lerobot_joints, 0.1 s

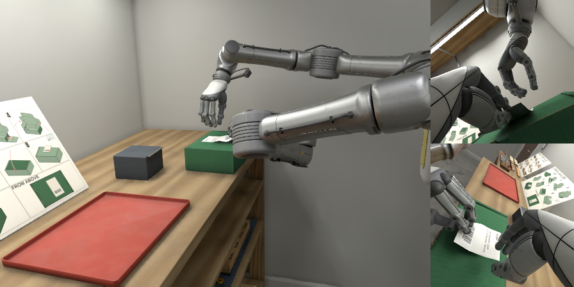R joints 86 36 -62 56 115 -76 -53, 773 -86 975, 0 1 -100, 2 100 1, 22, tips 15 31 134, 24 69 135, 7 70 136, -11 70 131. L joints 75 14 -95 92 -14 -116 115, 686 -59 952, 83 23 -50, -45 -23 -86, 0, tips 17 -43 133, 25 -54 135, 6 -56 135, -11 -50 129. Torso joints 635. Base. Camera 87 921 1226, 55 -79 -26, -83 -56 -4
{"right_j1.pos": 86.3, "right_j2.pos": 35.5, "right_j3.pos": -62.3, "right_j4.pos": 56.0, "right_j5.pos": 115.3, "right_j6.pos": -75.8, "right_j7.pos": -52.6, "right_grip.pos": 21, "right_thumb_x.pos": 15.4, "right_thumb_y.pos": 31.5, "right_thumb_z.pos": 134.1, "right_index_x.pos": 24.4, "right_index_y.pos": 69.1, "right_index_z.pos": 135.3, "right_middle_x.pos": 6.6, "right_middle_y.pos": 69.9, "right_middle_z.pos": 135.5, "right_ring_x.pos": -11.1, "right_ring_y.pos": 70.5, "right_ring_z.pos": 131.0, "left_j1.pos": 75.3, "left_j2.pos": 14.3, "left_j3.pos": -95.2, "left_j4.pos": 91.6, "left_j5.pos": -14.3, "left_j6.pos": -115.7, "left_j7.pos": 115.1, "left_grip.pos": 0, "left_thumb_x.pos": 17.4, "left_thumb_y.pos": -43.3, "left_thumb_z.pos": 133.4, "left_index_x.pos": 24.7, "left_index_y.pos": -53.5, "left_index_z.pos": 135.1, "left_middle_x.pos": 5.9, "left_middle_y.pos": -55.9, "left_middle_z.pos": 135.4, "left_ring_x.pos": -10.9, "left_ring_y.pos": -50.1, "left_ring_z.pos": 129.4, "t1.pos": 634.7, "forward.pos": 0.0, "left.pos": 0.0, "turn_left.pos": 0.0}

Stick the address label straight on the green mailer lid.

{"right_j1.pos": 86.0, "right_j2.pos": 34.2, "right_j3.pos": -62.6, "right_j4.pos": 58.7, "right_j5.pos": 114.0, "right_j6.pos": -73.4, "right_j7.pos": -49.5, "right_grip.pos": 21, "right_thumb_x.pos": 15.2, "right_thumb_y.pos": 32.0, "right_thumb_z.pos": 134.1, "right_index_x.pos": 24.5, "right_index_y.pos": 69.2, "right_index_z.pos": 135.1, "right_middle_x.pos": 6.6, "right_middle_y.pos": 70.0, "right_middle_z.pos": 135.2, "right_ring_x.pos": -11.1, "right_ring_y.pos": 70.4, "right_ring_z.pos": 131.0, "left_j1.pos": 75.2, "left_j2.pos": 14.4, "left_j3.pos": -95.2, "left_j4.pos": 91.5, "left_j5.pos": -14.2, "left_j6.pos": -115.7, "left_j7.pos": 115.2, "left_grip.pos": 0, "left_thumb_x.pos": 15.5, "left_thumb_y.pos": -65.7, "left_thumb_z.pos": 123.3, "left_index_x.pos": 20.9, "left_index_y.pos": -39.0, "left_index_z.pos": 128.1, "left_middle_x.pos": 5.9, "left_middle_y.pos": -45.9, "left_middle_z.pos": 130.4, "left_ring_x.pos": -10.8, "left_ring_y.pos": -47.9, "left_ring_z.pos": 128.4, "t1.pos": 634.6, "forward.pos": 0.1, "left.pos": -0.1, "turn_left.pos": 0.0}
